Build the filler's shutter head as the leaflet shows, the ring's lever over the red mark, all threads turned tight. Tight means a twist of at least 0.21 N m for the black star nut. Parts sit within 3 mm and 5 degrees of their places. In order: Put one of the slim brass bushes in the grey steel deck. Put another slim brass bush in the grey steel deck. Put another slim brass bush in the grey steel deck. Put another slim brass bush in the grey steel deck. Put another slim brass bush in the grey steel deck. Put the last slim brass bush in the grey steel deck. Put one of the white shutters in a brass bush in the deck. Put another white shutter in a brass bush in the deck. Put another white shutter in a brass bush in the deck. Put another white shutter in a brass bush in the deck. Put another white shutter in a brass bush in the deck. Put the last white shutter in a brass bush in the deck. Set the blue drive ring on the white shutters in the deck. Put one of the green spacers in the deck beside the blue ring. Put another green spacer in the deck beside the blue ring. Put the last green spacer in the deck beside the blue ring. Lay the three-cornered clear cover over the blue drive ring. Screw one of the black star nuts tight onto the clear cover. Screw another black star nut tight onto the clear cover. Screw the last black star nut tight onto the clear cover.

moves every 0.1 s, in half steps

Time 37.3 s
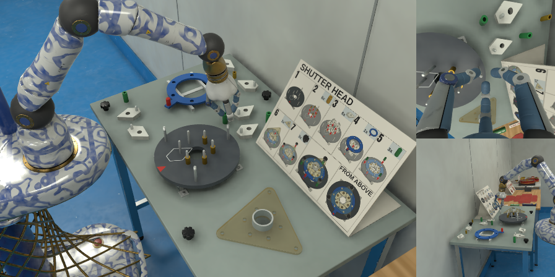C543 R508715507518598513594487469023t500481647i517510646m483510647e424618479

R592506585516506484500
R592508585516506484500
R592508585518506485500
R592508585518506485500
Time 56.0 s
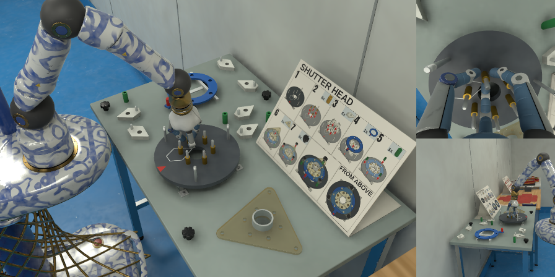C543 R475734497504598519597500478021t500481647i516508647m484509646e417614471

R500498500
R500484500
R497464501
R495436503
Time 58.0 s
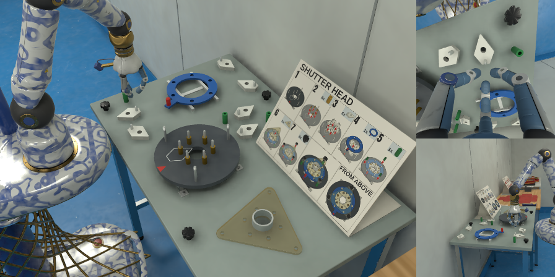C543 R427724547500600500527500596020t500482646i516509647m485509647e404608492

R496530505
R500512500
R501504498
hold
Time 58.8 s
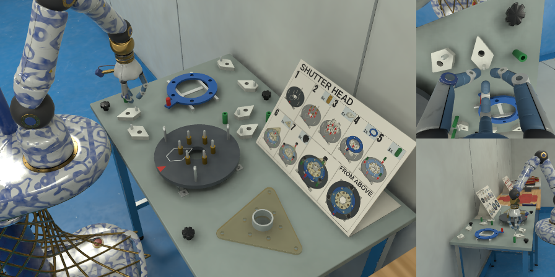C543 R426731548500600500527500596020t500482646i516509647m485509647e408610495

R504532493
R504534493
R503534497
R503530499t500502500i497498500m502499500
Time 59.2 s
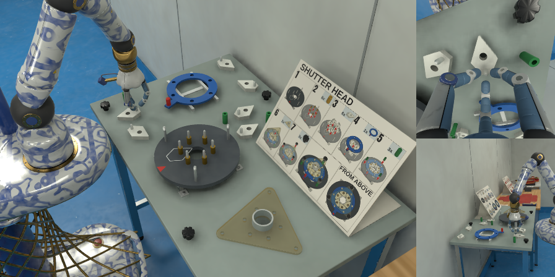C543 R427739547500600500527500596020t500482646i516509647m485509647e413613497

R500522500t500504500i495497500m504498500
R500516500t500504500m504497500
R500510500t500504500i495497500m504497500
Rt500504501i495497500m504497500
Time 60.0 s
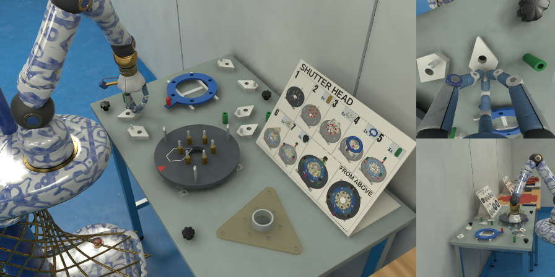C543 R427742547500600500527500596007t500488647i509505647m490506647e415614500

R500498500t500511494i485492491m514492491
R500484500i486492491
R501464498
R509436490
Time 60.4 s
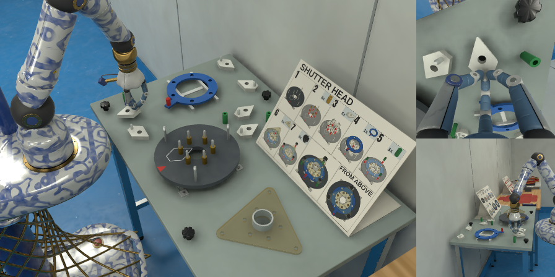C543 R427736547500600500527500596005t500489646i508505646m491505646e413613498

R525416481
R553422460500498500500
R578442441500496500500
R592460429500496500500
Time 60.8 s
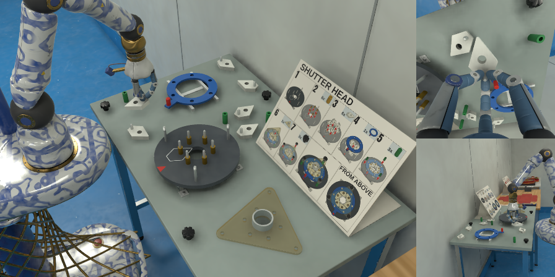C543 R440722537500600500525500597005t500489646i508505646m491505646e404607487

R596470424500496500500
R599472423498496499500e521508461
R599472423498496499500
R598474425
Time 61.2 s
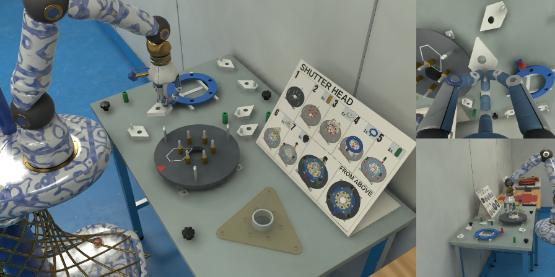C543 R460716521500600501523500597005t500489646i508505646m491505646e407608479

R598474425499498497500
R598474425499496497500
R596474424498496499500i487492492m512493493
R595474428498496499500
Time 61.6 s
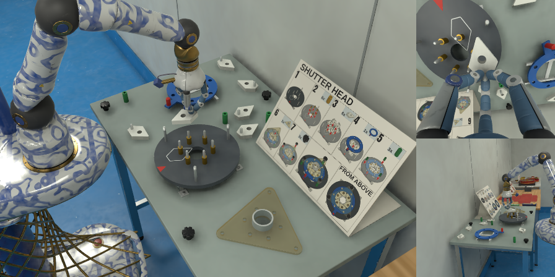C543 R479711507500600500520500598005t500489646i508505646m491505646e415613472

R592474431
R579482437499498497500
R565494448501496498500
R548518463
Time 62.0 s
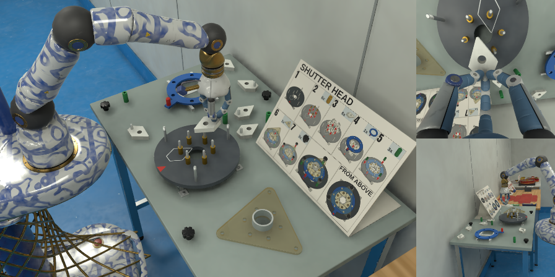C543 R496707494500600501518499598005t500489646i508505646m491505646e424619466

R530538478
R513538492
R503526497
R500514500
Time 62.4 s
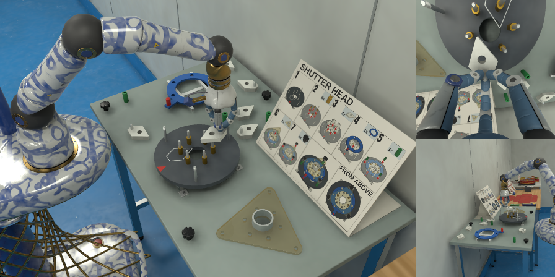C543 R500715491500600501517499598005t500489646i508505646m491505646e428623465

hold
hold
hold
hold
R501500503496502507500
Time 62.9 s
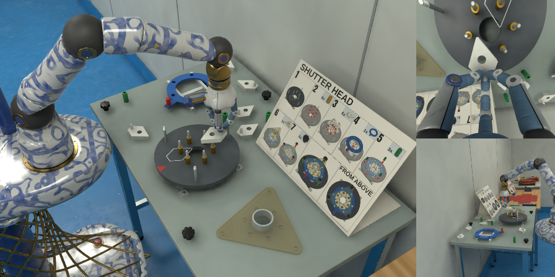C543 R500715491500600501517499598005t500489646i508505646m491505646e428623465

R501504504491502514500
R503508505492504510500
R502512501497506503500
R501518498
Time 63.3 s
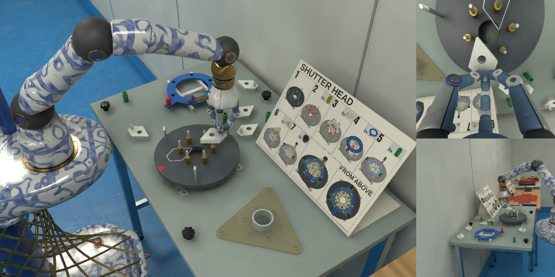C543 R500717491494600496521505598005t500489646i508505646m491505646e432626467

R503526499500504500500e511512493
R502530501
R502528501
R500524500
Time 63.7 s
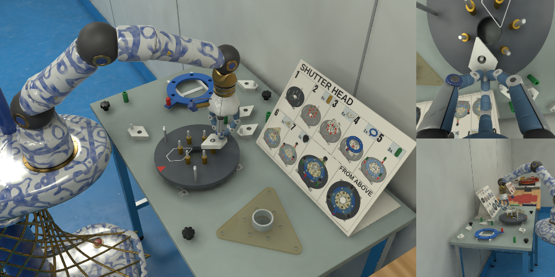C543 R500723491494600496522505597005t500489646i508505646m491505646e435629466

R500518500
R498510499
hold
R496500499
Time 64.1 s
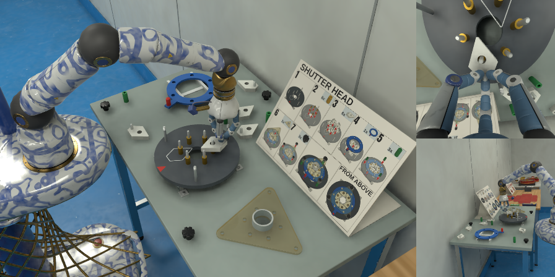C543 R500725491494600496522505597005t500489646i508505646m491505646e435630466

R496500499
R500502500t500511494m511492493
R504506501
R504512501
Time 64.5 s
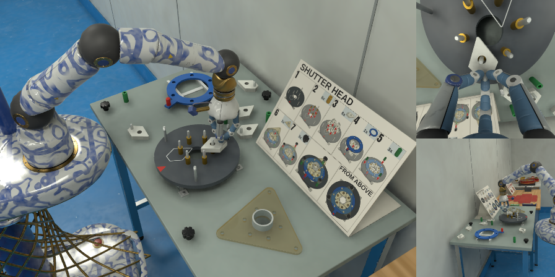C543 R500726491494600496522505597005t500489646i508505646m491504646e436630466

R502516501
R500520500500498500500
R497520501500496500500t500508495i490494494m508494495
R497512501500496500500t500503498i497498498m503498498
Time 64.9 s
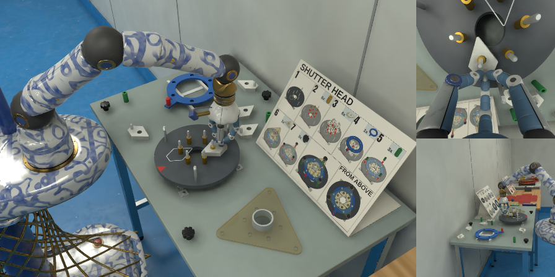C543 R500731491494600496520505598005t500488646i508505647m491504646e437632466

R498504499t500499500i501500500m499500500
Rt500499500i501501500m499501500
R500500500t500499500i501501500m499501500
Rt500498500i502501500m498501500
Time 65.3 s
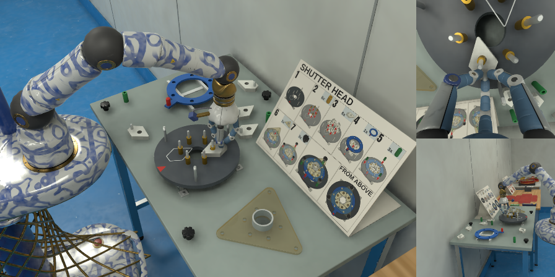C543 R500731491494600496520505598009t500486646i510506647m489506646e437632466

Rt500494500i506503500m495503500
Ri506504500m495503500
Rt500497500m496503500
R500496500
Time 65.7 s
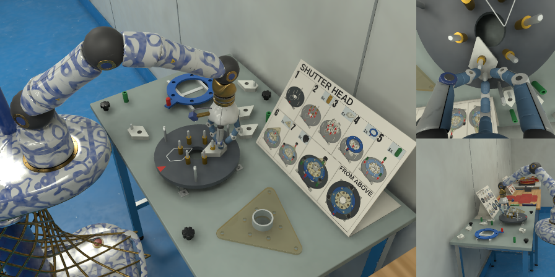C543 R500731491494600496520505598021t500481646i516509647m484509646e437632466

R500484500
R498466499
R491438503
R480422508500496500500i499499499
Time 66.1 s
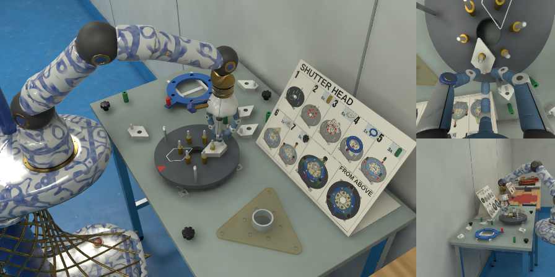C543 R499721492494600496520505598022t500481646i516510647m484509646e434628466

R463434517502476501500t500501500
R448462525504452501500
R424486534503432503500e456468488
R404500543503418503500e451466488
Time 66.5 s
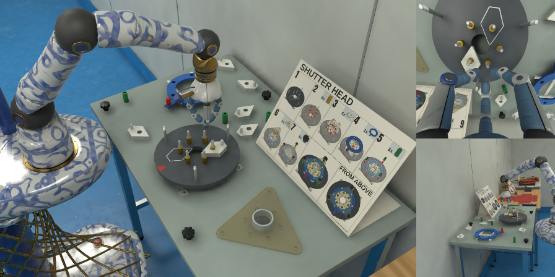C543 R486714498495600496481503598021t500482646i516509646m484509646e425620466

R392506549505412504500
R388508552505410504500
R386508553505408504500
R384508553505408504500
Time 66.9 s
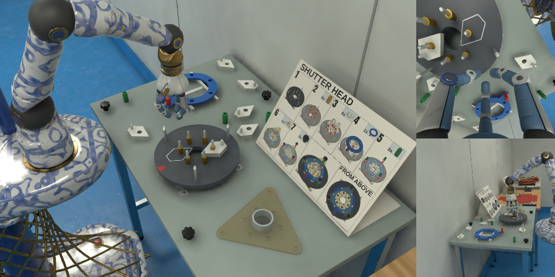C543 R462716509496600496424499565021t500482646i516509646m484509646e413613466

R384508553505410504500
R386508553507410504500e462484500
R394508550507414504500e473490493
R404508544505422504500e486496491
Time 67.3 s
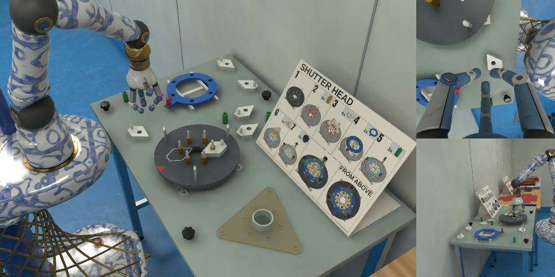C543 R439718519496600497400496507021t500482646i516509646m484509646e404608467

R421512537503430503500
R438518530506440502500
R458534520504462501500
R471548512
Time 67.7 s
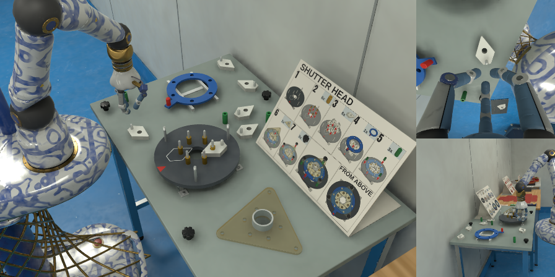C543 R427724524496600497404496471021t500482646i516509646m484509646e406609467

R485544508501498503500
R493530502
R498514499
hold
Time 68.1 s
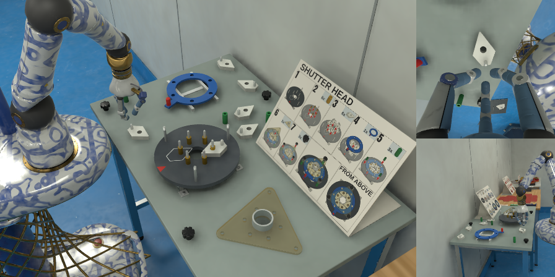C543 R425729525495600497404495471021t500482646i516509646m484509646e410611471

R502500501
hold
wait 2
R501512498
R502524494
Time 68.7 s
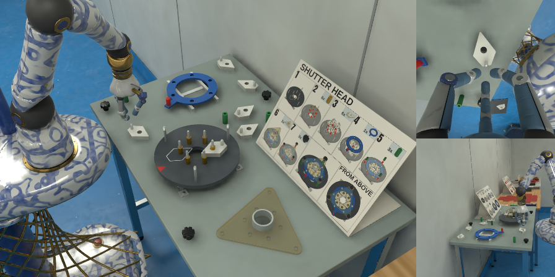C543 R426730525496600498404495471021t500482646i516509646m484509646e411611471

R502532492
R501536492
R499534496
R500530500t500502500i499499500m502499500
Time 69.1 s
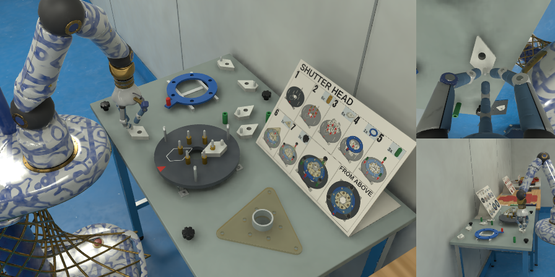C543 R426737524495600498404495471021t500482646i516509646m484509646e417613473

R500522500t500504500i497498500m504498500
R500518500t500504500
Rt500504500i497498500m504498500
R500504500t500504500i497498500m504498500
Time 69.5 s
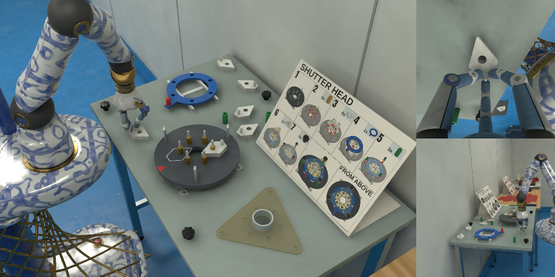C543 R426742524496600498404495471013t500486646i513507646m487507646e420615476

Rt500504500i497498500m504498500
Rt500505500i496498500m504498500
Rt500499500i498499500m500499500
Rt500503498i495498497m505497497
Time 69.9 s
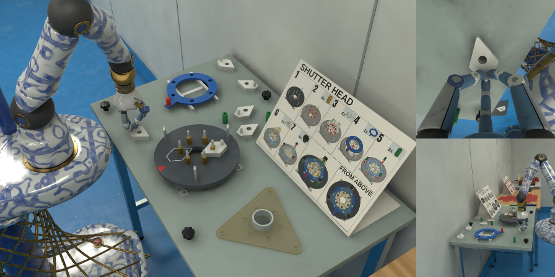C543 R426742524496600498404495471007t500489647i511506647m490506647e420615476

R500496500t500508495i491495494m510494493
R500482500t500511494i487493492m514492491
R503464499i488493493m513493492
R515436499m512493493
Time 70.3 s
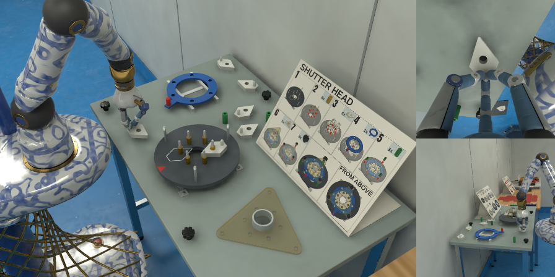C543 R426738524496600498404495471005t500490646i510505646m491505646e416613474

R534414498500504500500
R569422495500520500500
R599442492500536500500
R619460490500542500500
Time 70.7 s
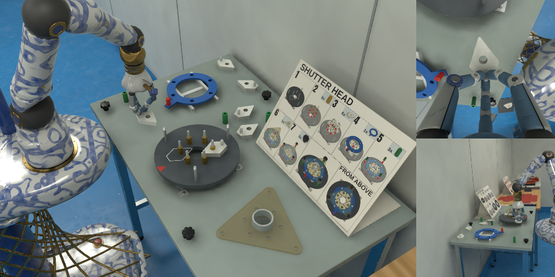C543 R439723523496600498401495485005t500490646i510505646m491505646e411611467

R622466487499544497500
R624468481499546497500
R622466474499548497500
R615462464499554497500
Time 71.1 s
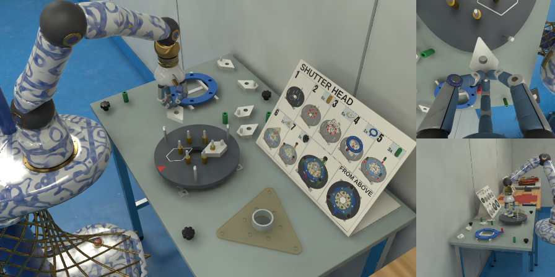C543 R462716520495600500401496513005t500490646i510505646m491505646e419616466

R601458453499560497500
R582464449501562498500
R564476451501558498500
R543504464499540497500
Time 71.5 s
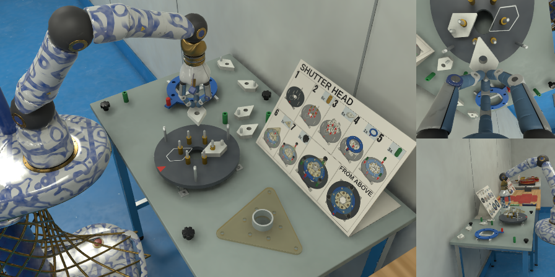C543 R482709510496600502416496553005t500490646i510505646m491505646e422619465

R530528474499520497500
R515534486
R506526496
R500514500
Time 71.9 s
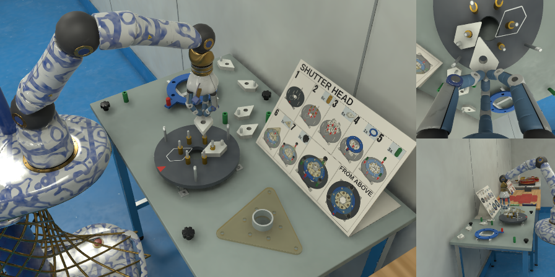C543 R487714506497600502424497565005t500490646i510505646m491505646e425621464

hold
hold
hold
R500500500
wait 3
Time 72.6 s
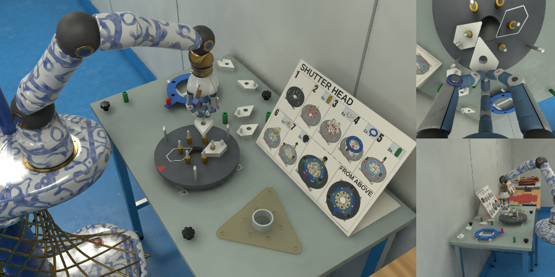C543 R487715506498600502424497564005t500490646i510505646m491505646e426621464

R500502500491498501500
R500504500485496501500
R502508501489498501500
R501514498496502501500
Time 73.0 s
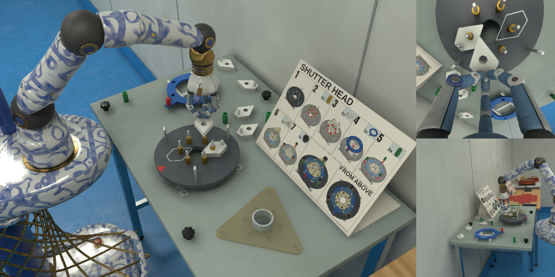C543 R487716506497600495422501563005t500490646i510505646m491505646e427622467

R502520501498504499500
R501524503500504500500
R499528502
R499530502
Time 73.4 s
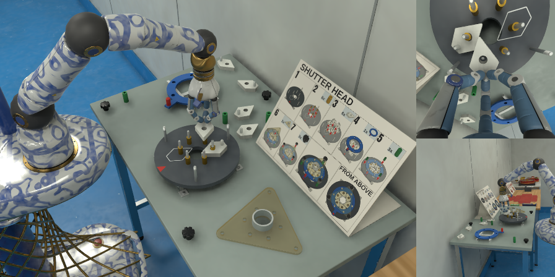C543 R487720506496600494424501565005t500490646i510505646m491505646e429624467

R499526502
R500518500
R501508498
R501504496
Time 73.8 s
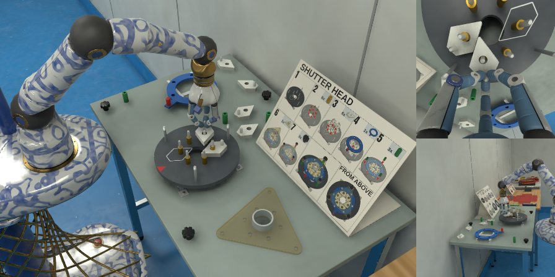C543 R487725506496600494424501565005t500490646i510505646m491505646e431625467

R499502496
hold
R500502500
R501506504
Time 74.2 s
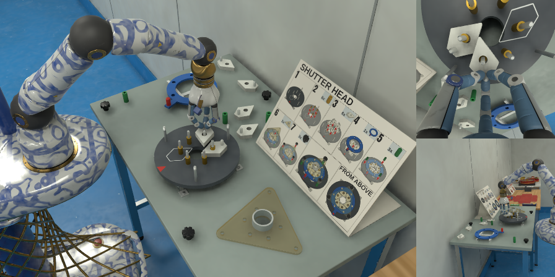C543 R487726505497600495424501565005t500490646i510505646m491505646e431625467

R501512504i488492492m512494493
R499516502
R498518499500498500500
R498518499500496500500t500507497i491495495m509496496
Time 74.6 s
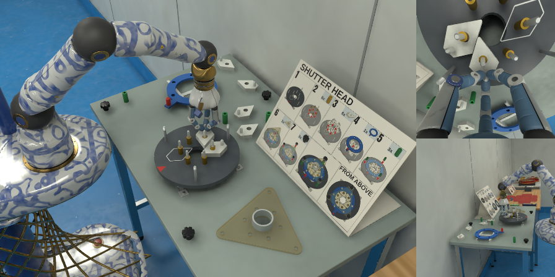C543 R487729506497600494424501565005t500490646i510505645m491505646e433627467

R498512499t500502499i497498499m503498499
R501506498t500499500i501500500m499500500
Ri501501500m499501500
Rt500499499i501501499m499501499
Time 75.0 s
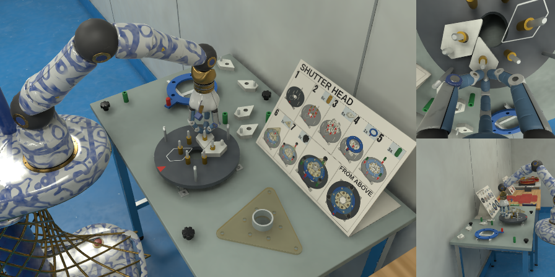C543 R487731506497600494423501564008t500488646i511506646m489506646e433627467

Rt500498499i502501499m498501499
Rt500494500i505503500m495503500
hold
R500498500t500496501
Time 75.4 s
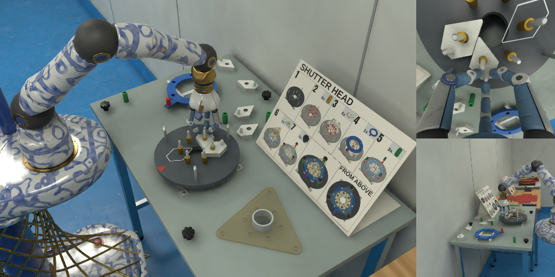C543 R487731505497600494423501564019t500483646i516508646m485508646e433627467

R500484500i501501501m498501501e496496494
R499464502e489490494
R504438506t500499500
R509426511500504500500
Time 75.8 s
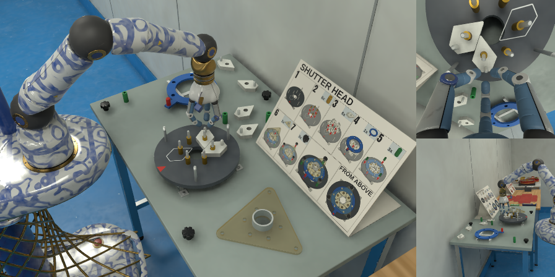C543 R488721506497600494423501564021t500481646i516509647m484509647e431625467

R515440519499526497500
R518466523499552497500
R520486523499578496500
R519494521499594496500
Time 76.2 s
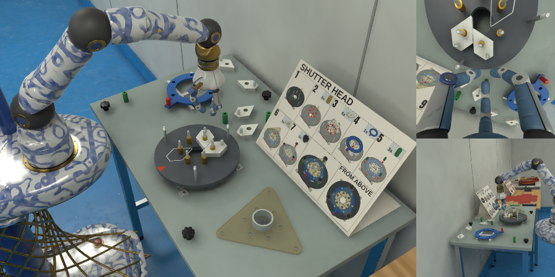C543 R491715510497600495449503586021t500481646i516509647m484509647e430623472

R518498523499600496500
R522502528499600496500
R526504531500600494500
R527504532500602494500e517514533
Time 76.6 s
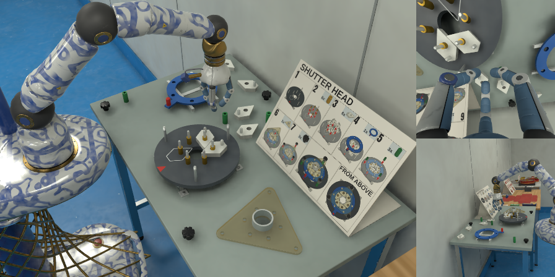C543 R497715517498600496530505595021t500481646i516509647m484509647e432624480

R527504532501602496500
R527506532501602496500
R527506534501600496500
R527506534501602496500
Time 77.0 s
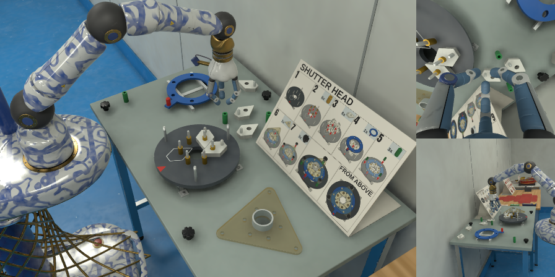C543 R503716524498600498587503549021t500481646i516509647m484509647e435628488

R527506532501602496500
R527504534501602496500
R527504534501600496500
R526506531501600498500
